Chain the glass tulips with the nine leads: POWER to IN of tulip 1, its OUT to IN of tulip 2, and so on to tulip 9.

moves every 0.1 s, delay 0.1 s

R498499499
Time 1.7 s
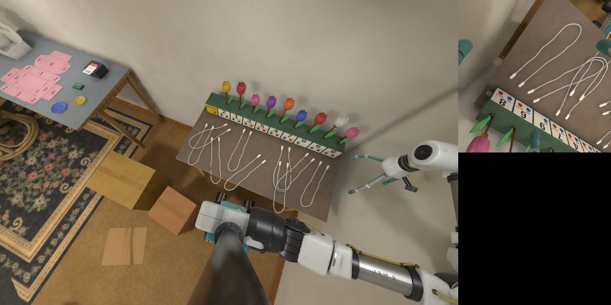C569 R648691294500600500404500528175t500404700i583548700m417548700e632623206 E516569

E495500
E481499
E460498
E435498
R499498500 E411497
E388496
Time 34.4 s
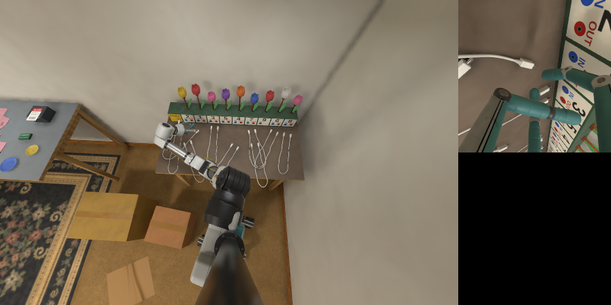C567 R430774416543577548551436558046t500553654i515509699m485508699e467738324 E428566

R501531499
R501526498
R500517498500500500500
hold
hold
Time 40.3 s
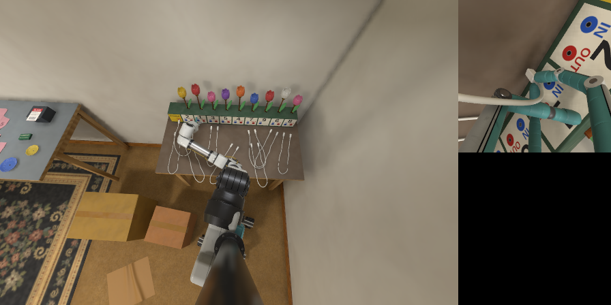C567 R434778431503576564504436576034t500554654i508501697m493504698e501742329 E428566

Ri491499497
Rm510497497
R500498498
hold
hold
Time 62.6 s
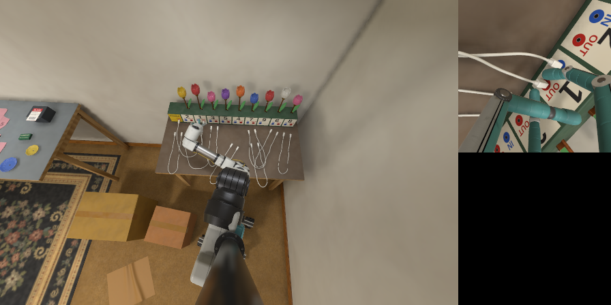C567 R440772421497576564496436576047t500554654i516509699m484509699e512743324 E428566

R459498444500487500500
R459499444500487500500
R459499444500487500500
R460499445500488501500
R465498452500489500500e493505489
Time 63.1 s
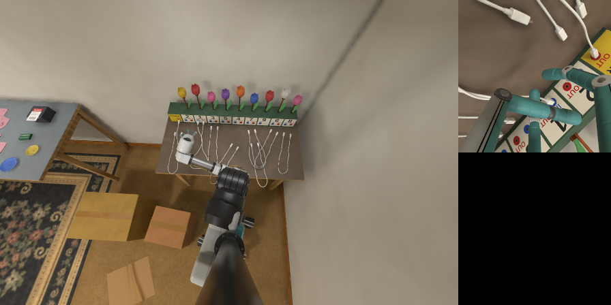C567 R424772401487576563484436575047t500554654i516509699m484509699e510746317 E428566

R471498460500491501500e494503493
R482498474500494500500
R491499486
hold
hold
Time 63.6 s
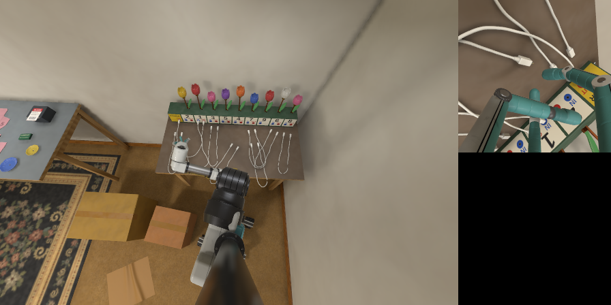C567 R413771387480576561476435572047t500554654i516509699m484509699e508748314 E428566

hold
R500509499
R500519498
R501529498
R501532498500499501500
R501530498
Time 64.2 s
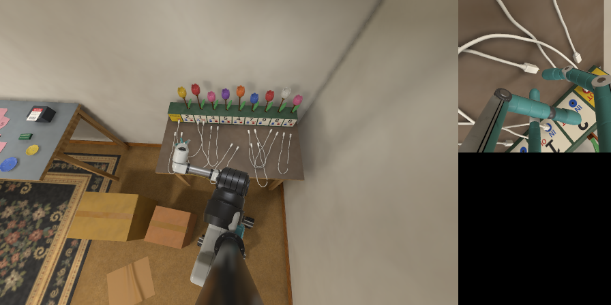C567 R413778387480576561476436573047t500554654i516509699m484509699e508748312 E428566

R501527498
R500517498
R500508498500500500500
R500502499
hold
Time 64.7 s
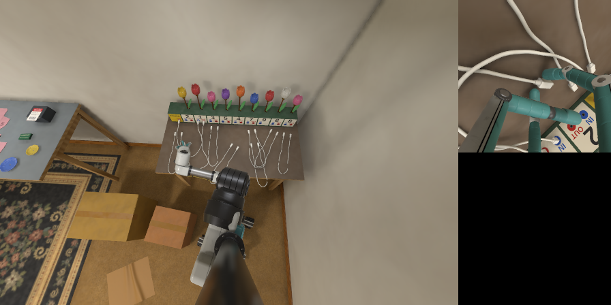C567 R413786386479576561476436572047t500554654i516509699m484509699e511749310 E428566

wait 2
Ri493496499m507496499
hold
Ri493496498m507496498
Ri492496498m507496498
Ri493496498m508495498
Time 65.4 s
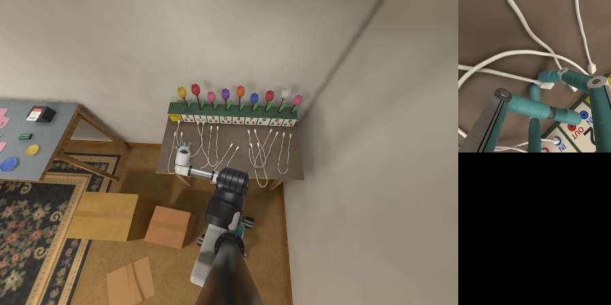C567 R413787387479577561476436572037t500554654i509506698m491506698e511749310 E428566

Ri493496498
Ri492496497m509496497
Ri490496496m510496496
hold
Ri489498496m511497496
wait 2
R500488505500503500500
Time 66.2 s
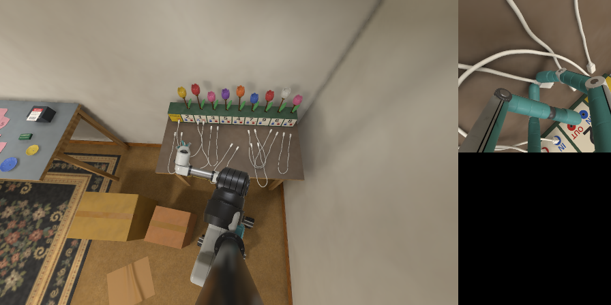C567 R413786387479576561476435572035t500554654i509504698m492504698e511749310 E428566

R499477515500507500500e483498512
R496472532500512500500e468496520
R494476547500517499500e456493526
R491484560500520499500
R489491566500522500500
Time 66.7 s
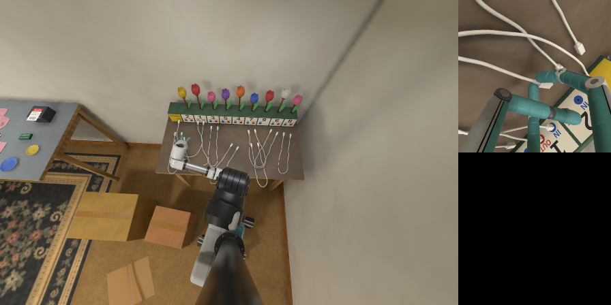C567 R412780395486577563483436575035t500554654i508504698m491503698e502748315 E428566

R490496566500520500500
R493498562500516500500
R498498555
R501498546
R502498530
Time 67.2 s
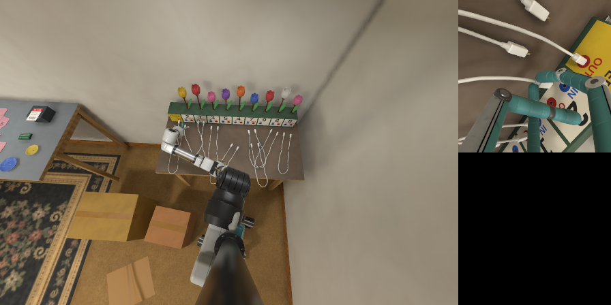C567 R410778423503577564503436577035t500554654i508504698m491503698e482742326 E428566

Re498493513
hold
hold
R501498499
hold
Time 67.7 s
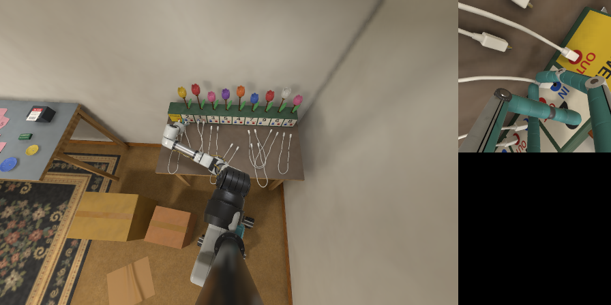C567 R410778428503577564503436577035t500554654i508504698m491503698e481739330 E428566

R500498500
hold
R500497501
R500497501
R500498502
R501498502
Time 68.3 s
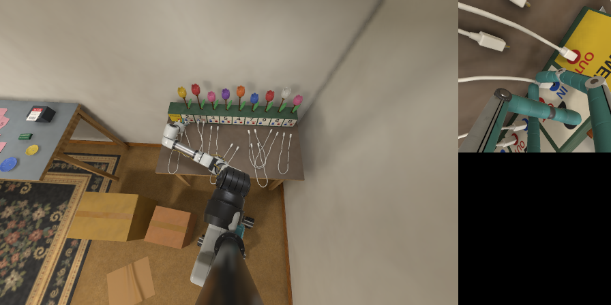C567 R410778429503577564503436577035t500554654i508504698m491503698e481739330 E428566

R501498503
R501498503
R501498502500501500500
R501498502
R502498504
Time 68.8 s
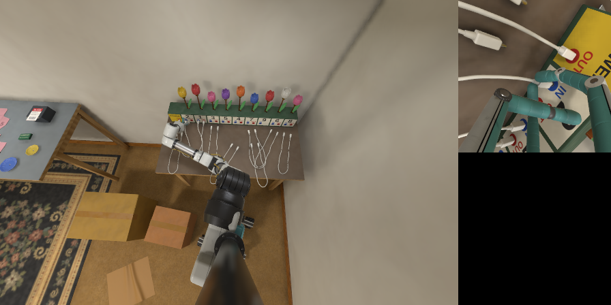C567 R410778431503577564503436577035t500554654i509502698m492502698e480738331 E428566

R503497508500501501500
R503496512
R504495514
R504495516
R504495517i490505499m510506499
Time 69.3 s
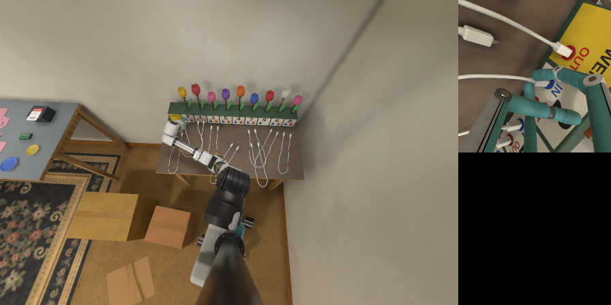C566 R411777434503577563504437577036t500554654i509497696m491495696e479737333 E428566

R504495517i491508499m509509499
Ri493511501m509513501
R502499505i489508499m512510499
R499503490
R498504483
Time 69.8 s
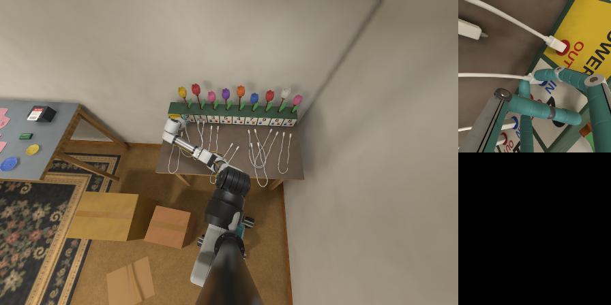C566 R411776438503577563504437577039t500554654i510500698m492488694e479736337 E428566

R499503484
hold
Ri489491495m511501496
Ri488490495m511499496
hold
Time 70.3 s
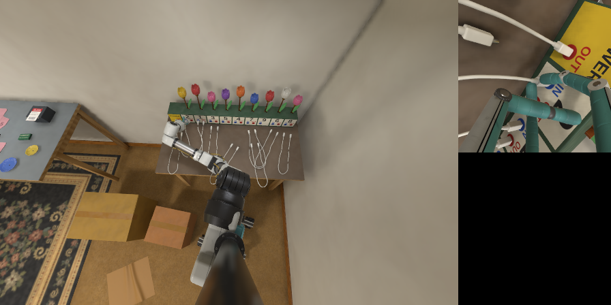C567 R411778432503577564504436577037t500554654i509510699m492500697e479738331 E428566

Ri496498498m501501499
Ri508507500m487506499
Ri514512501m487503498
Ri514510502m484506501
Ri503500501m496504503
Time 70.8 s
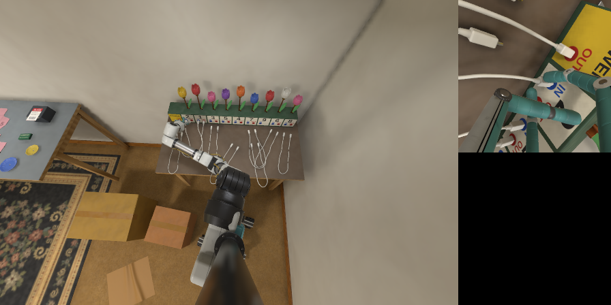C567 R410778431504577564504436577045t500554654i514512699m485504695e480738331 E428566

Ri497494501m502504504
Ri496493500
Rm504500501
hold
hold
R500490495
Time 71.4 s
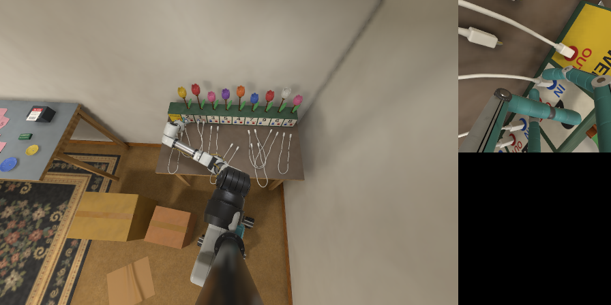C567 R410778432503577564504436577047t500554654i516509700m484508699e479738331 E428566

R499482489m500501500
R495478476501499500500
R491482463e500506489
R486488453501498499500
R484493449
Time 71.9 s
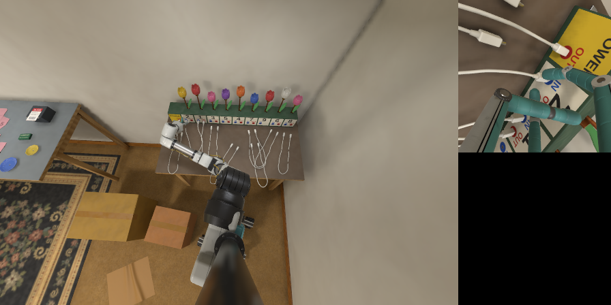C567 R409773426503577564504436577047t500554654i516509700m484509699e479739329 E428566

R485497453500498500500
R489498462500499500500
R493498475
hold
R499499495
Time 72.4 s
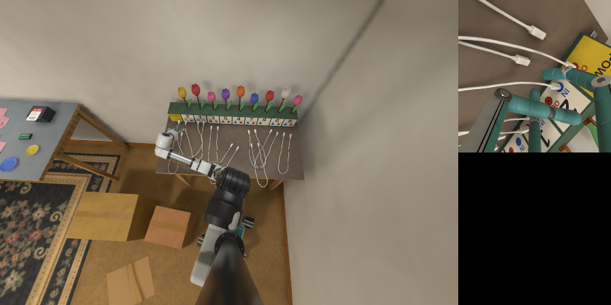C567 R404771410502576565502435576047t500554654i516509700m484509699e479743321 E428566

hold
hold
R501508499
R502519499
R502529499
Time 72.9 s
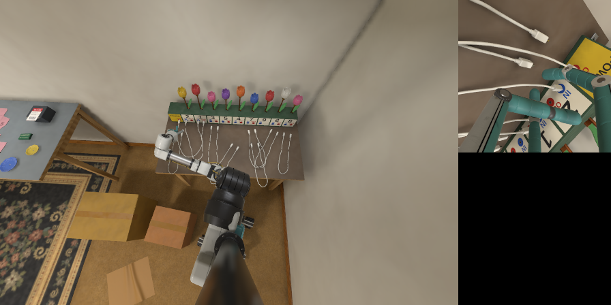C567 R403773409502576564502436576047t500554654i516509700m484509699e478743321 E428566

R502532499
R502531498
R501526498e506501500
R501517498
hold
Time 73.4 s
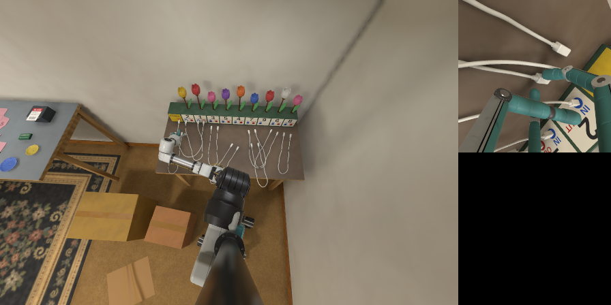C567 R404785408502576564502436576047t500554654i516509700m484509699e481744319 E428566

R501502499
hold
hold
Ri496498501m504498501
Ri492495498m507496498
Ri492495498m508495498
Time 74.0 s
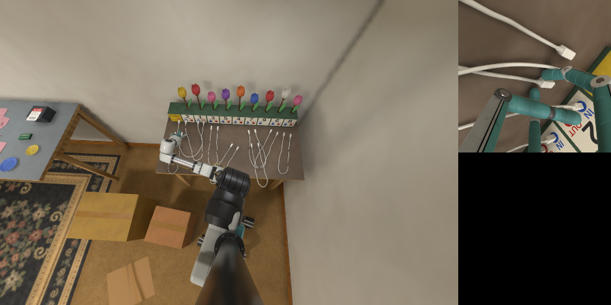C567 R404787408502576564502436576044t500554654i514508700m486508700e481744319 E428566

Ri491494497m508495498
Ri491494497m507496499
Ri491494496m507496498
Rm509496497
Ri490495496m510496496
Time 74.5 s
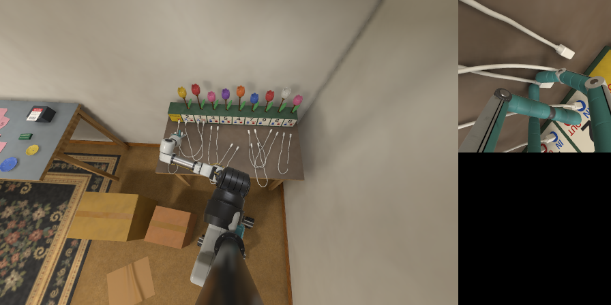C567 R404786409502576565502435576035t500554654i508504698m491504699e481744319 E428566

Ri490496496m511497496
Ri489498496m511498496
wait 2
R501488501m510498497
R502475503
R505461507
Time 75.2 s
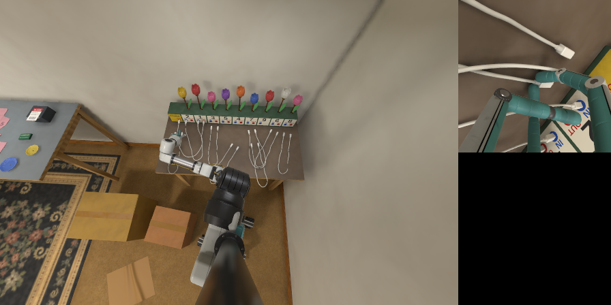C567 R404785409502576564502436576035t500554654i508503698m491504698e481744319 E428566

R513456508
R530465510
R547478511500501500500
R561489511e546505504
R567495511e552505502
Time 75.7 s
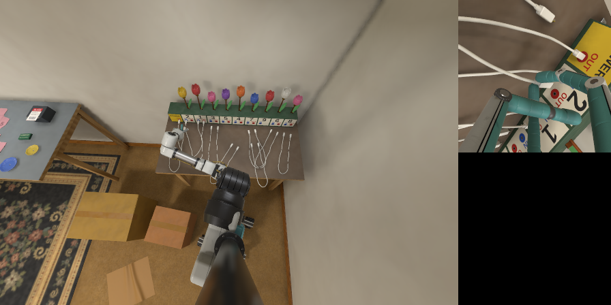C567 R411773412502577564502436576035t500554654i508503698m491503699e485744322 E428566

R568497511500501500500e554503500
R568498511e553502498
R567498511e552499496
R567499511500501499500e551498495
R563501513e547496494
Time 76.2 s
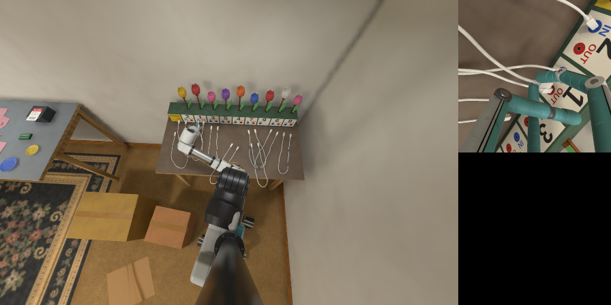C567 R440772418502577564503436577035t500554654i508503698m491503699e506745321 E428566

R557506515e541495495
R541513519
R524518520
R511516515
R504509508
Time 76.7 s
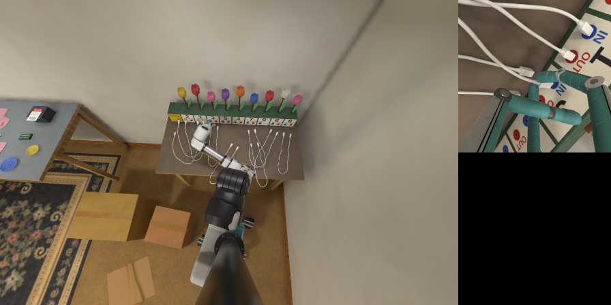C567 R458777425503577564503436577035t500554654i508503698m491503699e520744319 E428566

hold
hold
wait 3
R500498500
R500497501
hold
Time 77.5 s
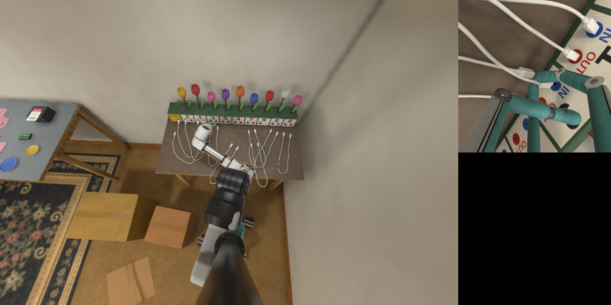C567 R458778427503577564503436577035t500554654i508503698m491503699e521744320 E428566

R500498501
R500498501
R500498502
R501498503
R501499503
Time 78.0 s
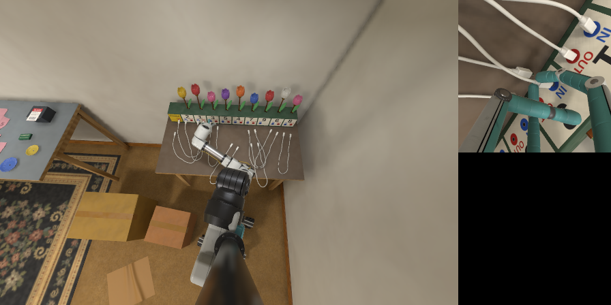C567 R458778428503577564503436577035t500554654i508503698m491503698e520743320 E428566

R501498506
R502497509
R502496513
R502495515
R502495516
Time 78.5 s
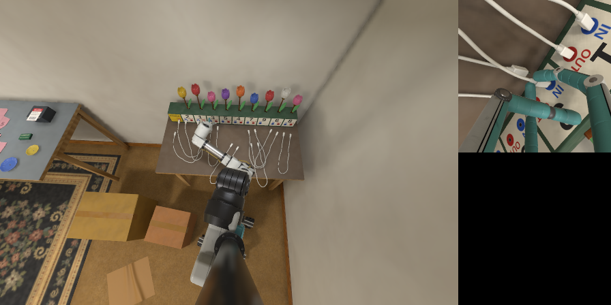C567 R459778431503577564503436577035t500554654i508499697m491497697e520743323 E428566

R502495517i490505498m509508499
R502496515i491508500m508511501
R502498510m507514502
R501500497i489506499m510510500
R500502487e506503491
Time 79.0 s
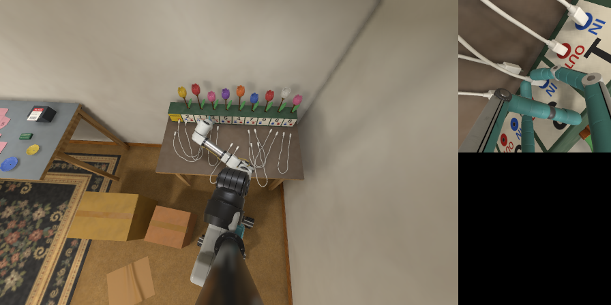C566 R459777435503577563503437577037t500554654i508495696m491492696e519742327 E428566

R500503486
hold
Ri488498496m511501497
Ri487495495m511498496
Rm511496496
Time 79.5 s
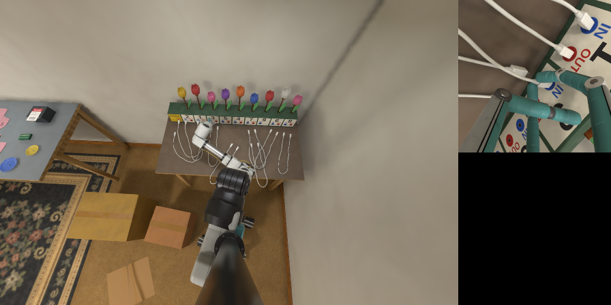C567 R459778430503577564503436577035t500554654i508503698m492502699e520743322 E428566

Ri488495495
Ri513507500m487507500
Ri512507498m489507498
hold
R500498498i504503501m496504501
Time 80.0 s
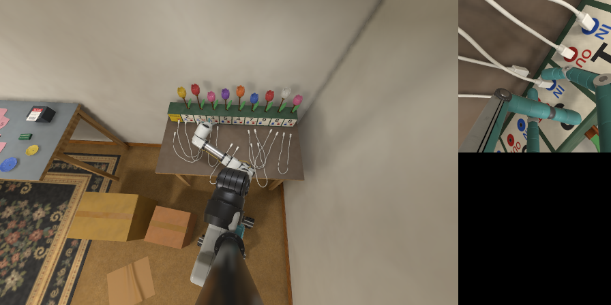C567 R458778429503577564503436577049t500554654i518509697m482507697e520743322 E428566

Ri498500502m502501502
Ri496499503m503500502
Rm504499501
Ri497499501
hold
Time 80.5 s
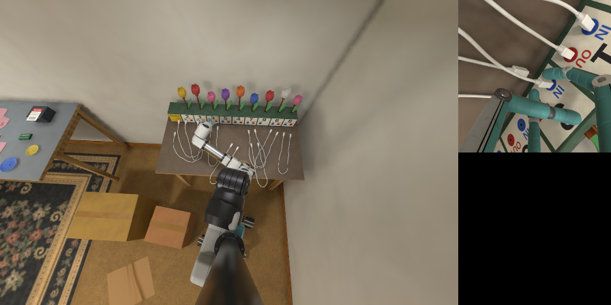C567 R458778429503577564503436577047t500554654i516509700m484509700e520743322 E428566

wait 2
R497487493
R489477488500501501500
R470476483
R450484480500502500500
R435492479e450502509
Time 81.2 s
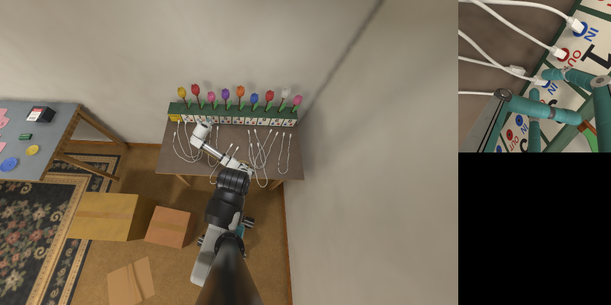C567 R455773427503577564504436577046t500554654i515509700m484508700e517743322 E428566

R428496479500502500500e444500509
R426497480
R426498480
R426498480500501500500
R426498479500502500500
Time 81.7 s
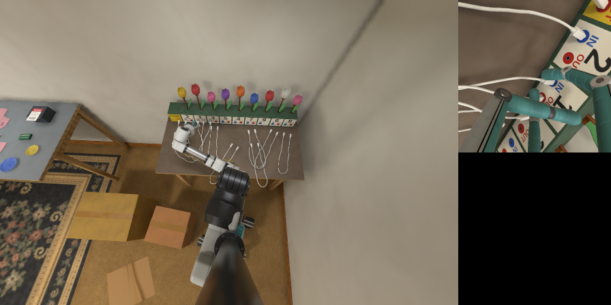C567 R428772419505577564506436577046t500554654i515509700m484508700e496744324 E428566

R426497479
R428497479e440485498
R435497482501501501500e448484499
R447498485
R466498490
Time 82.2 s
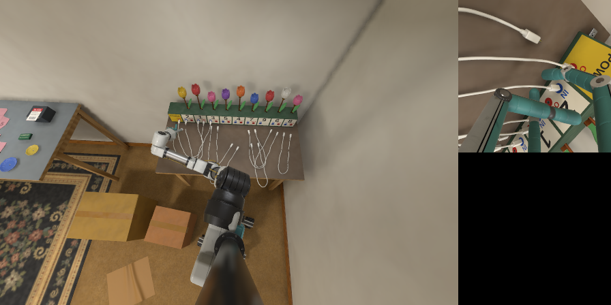C567 R399772411507577564507436577046t500554654i515509700m484508700e471739323 E428566

hold
hold
hold
hold
R500508499
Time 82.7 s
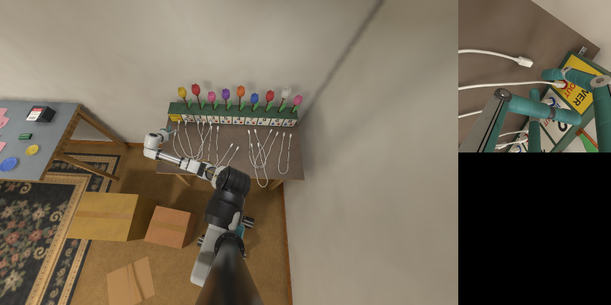C567 R390771409506577564508436576046t500554654i515509700m484508700e464737323 E428566

R500519499
R500529499
R500532499
R500530499500500500500
R500526499
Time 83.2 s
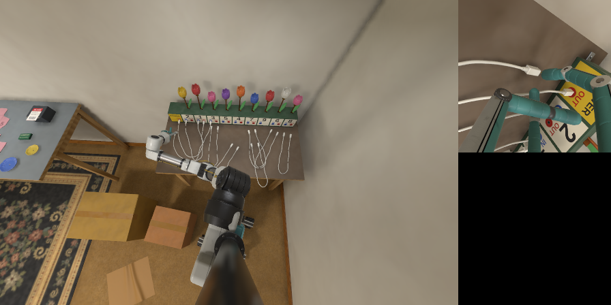C567 R390779409506577564508436576046t500554654i515509700m484508700e465738321 E428566

R501517498
hold
hold
hold
hold
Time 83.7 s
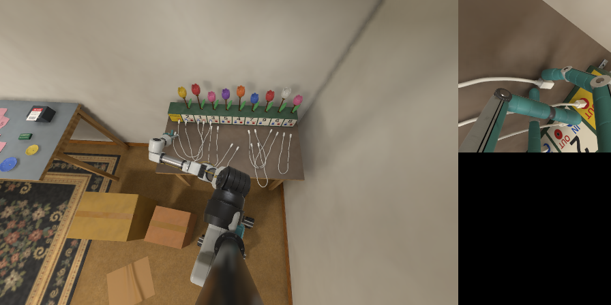C567 R390787409507577564508436576046t500554654i515509700m484508700e465738320 E428566

Ri492495498m508496498
hold
Ri492495498m508496498
Ri492495498m507496499
Ri491495497m507496499
Ri491495496m508496498
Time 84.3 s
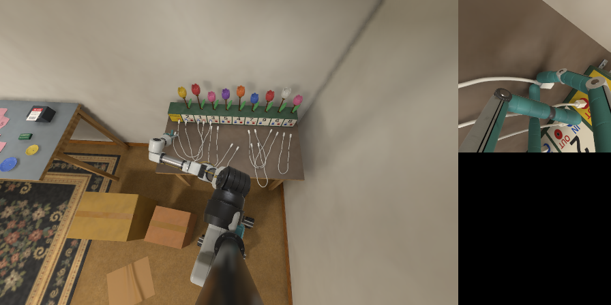C567 R390786409506577564508436576036t500554654i508505698m491505698e465738320 E428566

Ri490495496m510496496
Ri490497496
Ri489498496m511497496
hold
hold
R501488501m509498497
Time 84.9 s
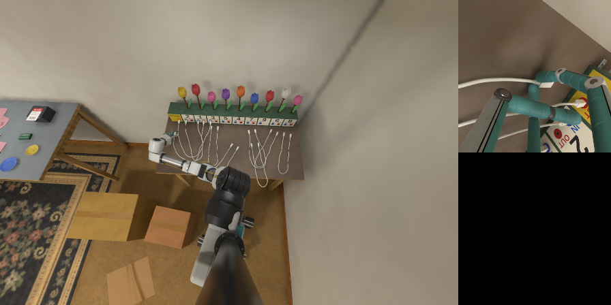C567 R390786409506577564508436576035t500554654i508503698m491504699e465738321 E428566

R501475504
R505461508
R513457510500499500500
R529465514500498500500e520501515
R546478518e536506515
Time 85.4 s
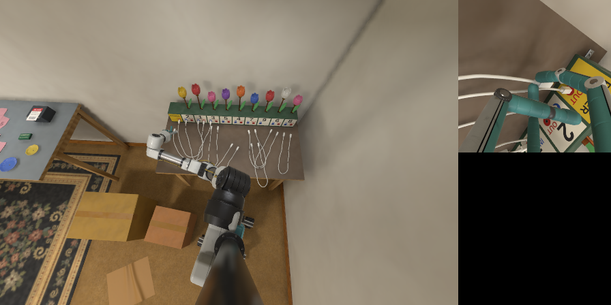C567 R392776412506577564508436576035t500554654i508503698m491503699e465738322 E428566

R558490521500498499500
R563496522500497499500
R560501523
R553506525500498500500
R538513525
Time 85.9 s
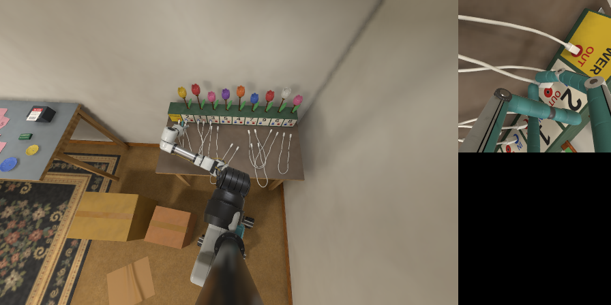C567 R412773420504577564505436577035t500554654i508503698m491503699e482741327 E428566

R522518523
R510515516
hold
hold
R501499499
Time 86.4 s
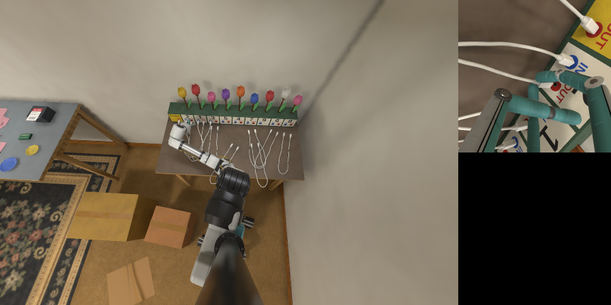C567 R421779428504577564504436577035t500554654i508503698m491503699e490741328 E428566

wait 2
R500498499
R500497500
R500497501m509498497
R500497501
R500498502
R501498502
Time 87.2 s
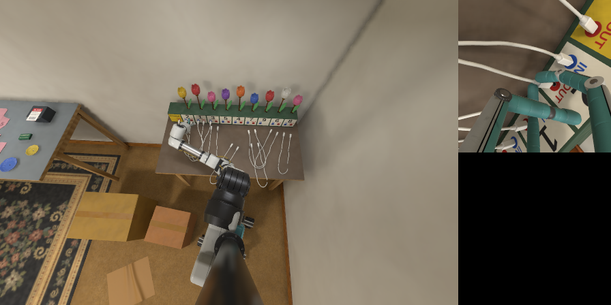C567 R421778429504577564504436577035t500554654i508503698m491502699e489741329 E428566

R501498503
R501498503
R501497506
R502496509
R503495513e501494512
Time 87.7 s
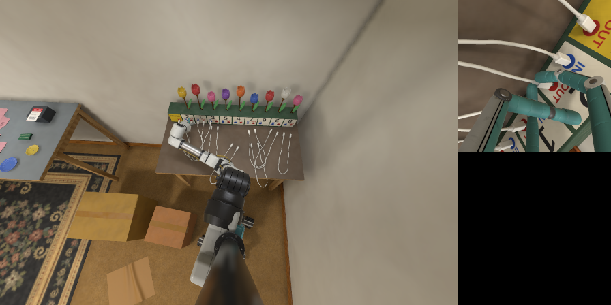C567 R421778430504577564504436577034t500554654i508502698m491501698e489741330 E428566

R503495515
R504495516
R504495517i491504498m509507499
R503496514m508508500
R502497509501500500500i492508500m506512501
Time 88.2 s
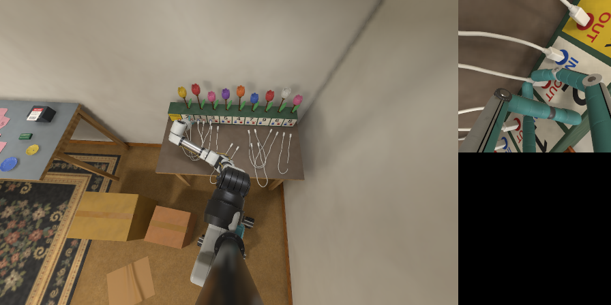C566 R421777435504577563504437577036t500554654i508497696m491494697e489739334 E428566

R501500497m505514502
R500502486i493510501m503516503
R500502485
hold
R501499495i491499497m506501499
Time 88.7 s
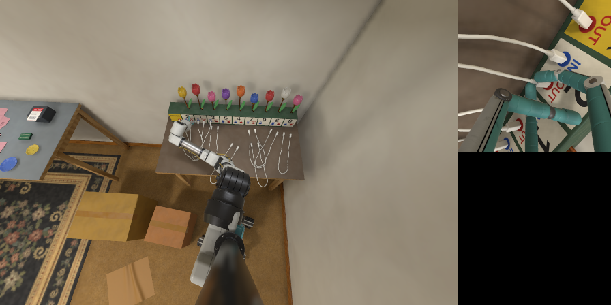C566 R421778433503577563504436577035t500554654i508503698m491501699e490740333 E428566

Ri490496496m508497497
Ri490495496m509495497
hold
Ri512508500m490506500
Ri511508499m488509500
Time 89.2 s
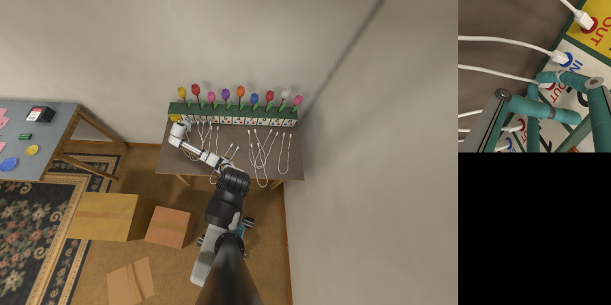C567 R421778431503577564504436577034t500554654i508504698m492501699e489740331 E428566

Ri510508498m488509499
Ri504502500m496504500
Ri499499502m502500501
Ri498497503m504498502
Ri497497502m504498501
